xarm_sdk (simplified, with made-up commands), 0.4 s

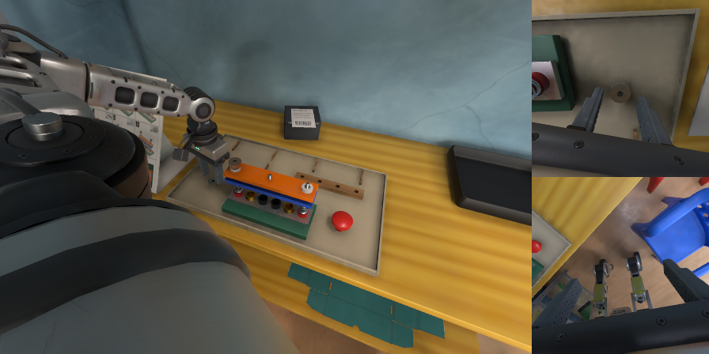R 393 -91 332, 0 0 -100, 0 -100 0, 110. L 259 536 45, 0 0 -100, -27 96 0, 45. Base. Head 53 45. Camera 89 65 509, 43 57 -70, 80 -60 0
right.set_servo_cartesian([393.3, -91.3, 331.8, -180.0, 0.0, 0.0])
right.set_gripper_position(850)
left.set_servo_cartesian([259.2, 536.3, 45.2, 179.9, 0.3, -164.6])
left.set_gripper_position(348)
base.move(0.0, 0.0, 0.0)
head.move(53.1, 44.6)

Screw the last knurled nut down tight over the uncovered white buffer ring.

right.set_servo_cartesian([393.3, -91.2, 331.7, -180.0, 0.0, 0.0])
left.set_servo_cartesian([259.4, 534.8, 29.1, 179.9, 0.2, -164.6])
base.move(0.1, 0.1, 0.0)
